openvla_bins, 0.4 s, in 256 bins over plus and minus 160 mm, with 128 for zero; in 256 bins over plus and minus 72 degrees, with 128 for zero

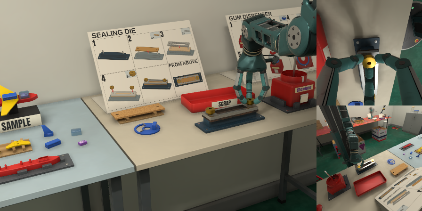R 297 -22 1245, 2 96 27, -14 26 -95, 26, tips 0 -23 152, 19 11 153, -17 10 153. Base. Camera 517, -4 -93 -37

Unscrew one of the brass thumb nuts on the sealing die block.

128 128 127 130 180 149 63 128 123 128 132 131 128 122 132 128 128 128 128
